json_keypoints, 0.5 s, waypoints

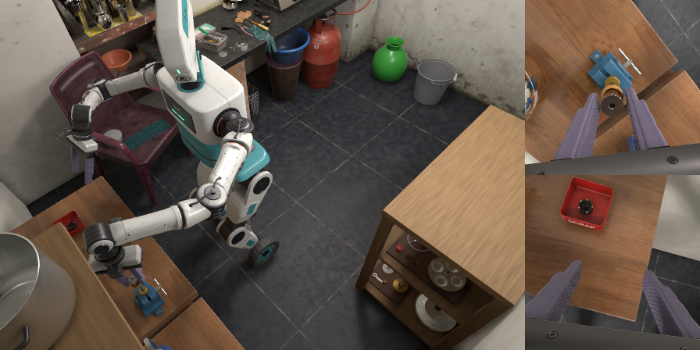R 539 -158 977, 45 7 -89, 17 -99 0, 82. L 581 390 1023, 0 0 -100, -86 51 0, 36. Base. Camera 516 990 2040, -36 -50 -79, -77 64 -5
{"right": {"points": [484.5, -167.2, 1083.6, 530.1, -108.2, 976.7, 547.1, -208.5, 976.9]}, "left": {"points": [581.4, 390.4, 1142.7, 557.2, 404.6, 1022.8, 605.0, 376.1, 1022.7]}, "base": [0.0, 0.0, 0.000]}

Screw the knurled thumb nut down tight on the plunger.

{"right": {"points": [484.0, -166.6, 1083.4, 530.6, -108.2, 976.6, 546.4, -208.7, 977.0]}, "left": {"points": [581.4, 390.7, 1142.5, 558.3, 374.6, 1022.6, 604.1, 406.2, 1022.4]}, "base": [-0.7, 0.0, 0.000]}
